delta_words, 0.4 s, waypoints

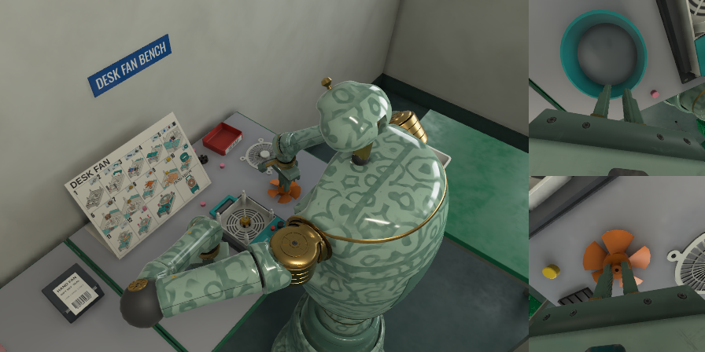R 70 1199 990, 0 100 0, -58 0 81, 17. L -155 1143 617, 0 100 0, 100 0 9, 22. Base. Camera 1231, 0 76 65, 100 0 0

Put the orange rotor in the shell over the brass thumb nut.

R left 7 up 28 near 9 tipaway 1 close 8 B500500500
